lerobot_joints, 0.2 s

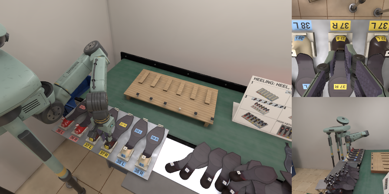R joints -7 109 70 141 -117 -87 -146, 320 -261 125, 0 0 -100, -15 99 0, 16. Torso joints 598. Base. Camera 91 -611 783, 60 38 -70, 56 -83 3
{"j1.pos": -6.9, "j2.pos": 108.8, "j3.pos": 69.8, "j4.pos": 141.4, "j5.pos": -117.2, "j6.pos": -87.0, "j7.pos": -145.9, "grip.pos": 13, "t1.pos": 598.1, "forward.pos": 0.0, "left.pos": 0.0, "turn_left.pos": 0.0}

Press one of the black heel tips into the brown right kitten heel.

{"j1.pos": -6.8, "j2.pos": 108.6, "j3.pos": 70.6, "j4.pos": 141.8, "j5.pos": -116.4, "j6.pos": -86.5, "j7.pos": -146.1, "grip.pos": 7, "t1.pos": 598.1, "forward.pos": 0.0, "left.pos": 0.0, "turn_left.pos": 0.0}
